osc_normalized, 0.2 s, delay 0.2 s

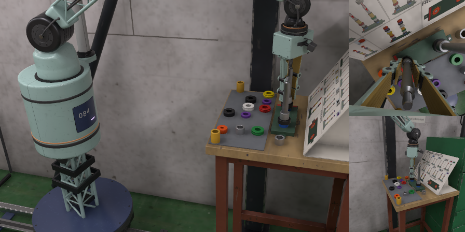R 882 295 941, -1 0 -100, -38 -92 0, 31. Base. Camera 1267 -1086 1653, -47 73 -49, 86 51 -5

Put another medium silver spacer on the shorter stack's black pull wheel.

[0.000, 0.000, 0.002, 0.000, 0.000, 0.000, 0.42, 0.000, 0.000, 0.000]
